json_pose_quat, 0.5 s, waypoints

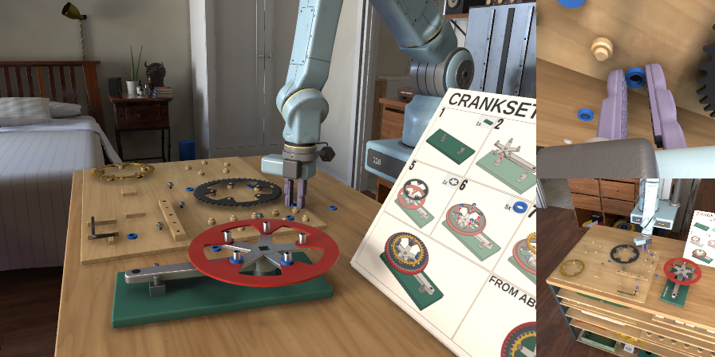R 459 88 851, 1 0 -100, 63 -77 1, 15. Base. Camera 822 866 1156, -34 -89 -29, -93 35 1
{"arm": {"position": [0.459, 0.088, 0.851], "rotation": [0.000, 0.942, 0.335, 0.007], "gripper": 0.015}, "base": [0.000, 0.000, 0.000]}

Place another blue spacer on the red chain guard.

{"arm": {"position": [0.475, 0.127, 0.883], "rotation": [-0.001, 0.883, 0.469, 0.007], "gripper": 0.010}}
